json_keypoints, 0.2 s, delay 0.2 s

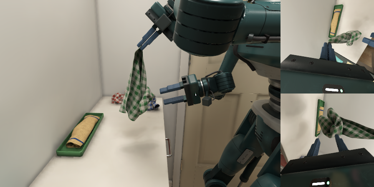R 383 0 974, 96 -2 -28, 26 45 85, 50. L 463 50 1162, 70 -8 -71, -71 1 -70, 2. Base. Camera 397 663 1208, 11 -94 -32, -99 -12 0
{"right": {"points": [267.7, 2.5, 1008.3, 373.5, -16.4, 944.4, 392.0, 15.4, 1004.2]}, "left": {"points": [378.3, 59.5, 1246.7, 454.8, 50.0, 1154.1, 470.3, 49.9, 1169.5]}, "base": [0.0, 0.0, 0.000]}

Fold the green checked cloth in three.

{"right": {"points": [261.6, 39.6, 983.5, 374.1, 18.6, 933.3, 385.2, 56.9, 991.1]}, "left": {"points": [377.9, 41.6, 1247.3, 455.2, 31.9, 1155.5, 469.4, 31.8, 1169.6]}}
